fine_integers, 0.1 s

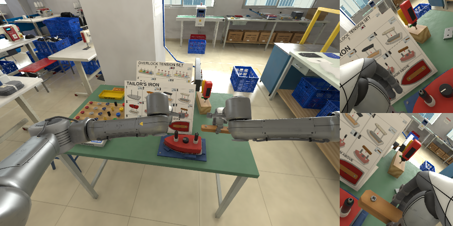R 664 -140 177, 0 0 -100, 100 1 0, 22, tips 15 29 134, 25 67 136, 7 68 135, -11 46 60. L 647 94 176, -1 0 -100, -100 0 1, 33, tips 15 -26 134, 25 -75 136, 7 -75 135, -11 -43 71. Base. Head 8 40. Camera 142 11 693, 75 11 -65, 14 -99 0
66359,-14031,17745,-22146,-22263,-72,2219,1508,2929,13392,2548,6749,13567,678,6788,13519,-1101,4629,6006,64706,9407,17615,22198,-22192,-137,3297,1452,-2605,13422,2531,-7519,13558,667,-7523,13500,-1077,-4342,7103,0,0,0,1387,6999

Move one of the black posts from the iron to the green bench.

66264,-17442,14779,-22151,-22255,-13,680,1607,5526,12500,2323,5331,13068,608,5556,12978,-1099,4632,5999,65788,5972,16940,22212,-22207,-4,3327,1465,-2581,13425,2536,-7535,13561,664,-7540,13506,-1120,-4338,7124,-3,3,-2,1383,6998
